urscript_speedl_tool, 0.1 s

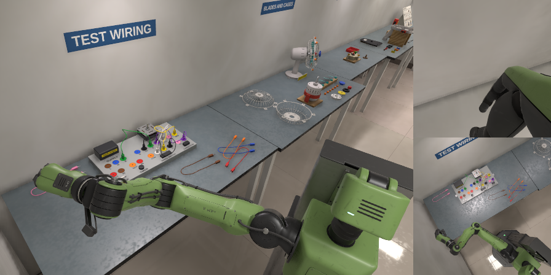R -355 561 505, -46 59 66, -84 -53 -11, 14, tips 15 26 124, 15 68 125, 7 43 74, -10 41 66. Base. Camera 957, 5 61 79, 100 -9 0

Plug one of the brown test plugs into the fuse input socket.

speedl(in_tool([0.000, 0.000, 0.000, 0.00, 0.00, 0.00]), a=5)
rq_move(218)
set_thumb([0.000, 0.000, 0.000])
set_index([0.000, 0.000, 0.000])
set_middle([0.000, 0.000, 0.000])
set_ring([0.000, 0.000, 0.000])
set_base([-0.002, 0.000, -0.07])
